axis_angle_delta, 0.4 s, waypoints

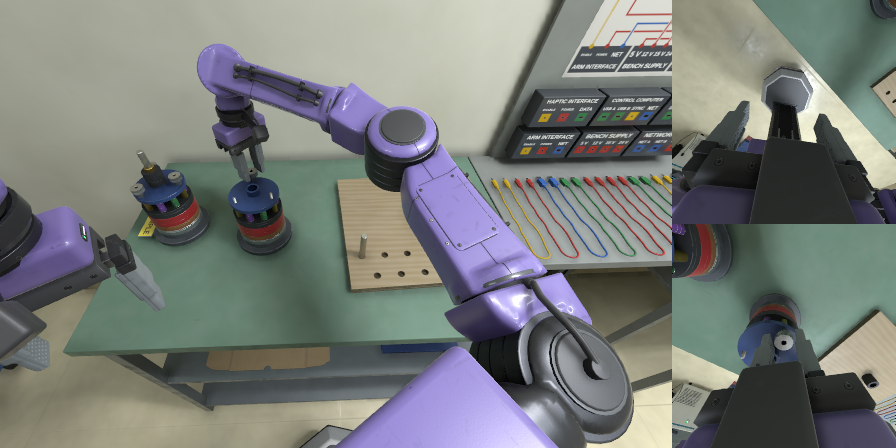R 659 -185 176, 0 0 -100, 29 -96 0, 32. L 349 85 306, 0 0 -100, 0 -100 0, 94. Base. Head -34 49. Camera 115 -44 591, 55 -37 -75, -57 -83 0

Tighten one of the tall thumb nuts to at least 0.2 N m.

right position: 0.0 0.0 0.0; rotation: 0.00 0.00 1.00 61.9
left position: 0.0 0.0 0.0
base: 0.0 0.0 0.0
